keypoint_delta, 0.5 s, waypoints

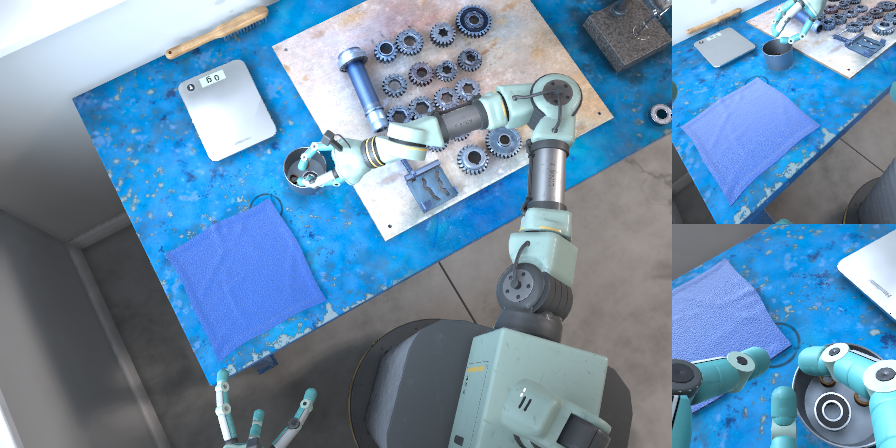R -54 1210 416, -82 56 -10, 31 59 75, 23, tips 0 -19 146, 17 10 146, -17 10 145. L -113 1048 -25, 13 44 89, 94 -34 3, 142, tips 0 82 147, 71 -41 147, -71 -41 147. Camera 1327, 1 97 25, 100 -1 0

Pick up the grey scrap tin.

R502578493499498496501504503t500500501i499500501m501500501 L500500500
